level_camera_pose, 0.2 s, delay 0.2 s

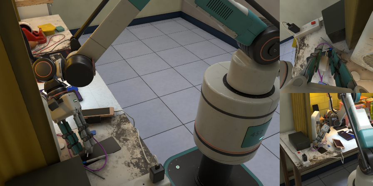R -178 579 512, 44 72 -54, -87 49 -6, 32. Camera 629, 0 60 80, 100 0 0
R455645378544572446413549494032

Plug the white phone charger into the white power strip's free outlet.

R455644378542571444412547493036
